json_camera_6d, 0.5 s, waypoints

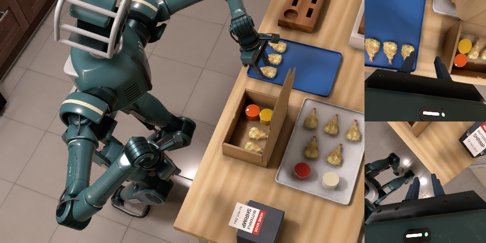R -28 130 1516, 39 26 88, 61 65 -46, 30. L 277 -177 1789, 43 59 68, -43 80 -42, 49. Base. Camera 1563, -11 -51 -85
{"right": {"position": [-0.028, 0.130, 1.516], "rotation": [0.689, -0.718, -0.092, 0.611, 0.645, -0.458], "gripper": 0.030}, "left": {"position": [0.277, -0.177, 1.789], "rotation": [0.796, 0.111, -0.595, -0.427, 0.800, -0.422], "gripper": 0.049}, "base": [0.000, 0.000, 0.000]}

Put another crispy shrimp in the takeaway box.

{"right": {"position": [-0.028, 0.130, 1.516], "rotation": [0.690, -0.718, -0.091, 0.611, 0.645, -0.459], "gripper": 0.030}, "left": {"position": [0.296, -0.212, 1.846], "rotation": [0.793, 0.132, -0.594, -0.444, 0.793, -0.418], "gripper": 0.049}, "base": [0.000, 0.000, 0.000]}
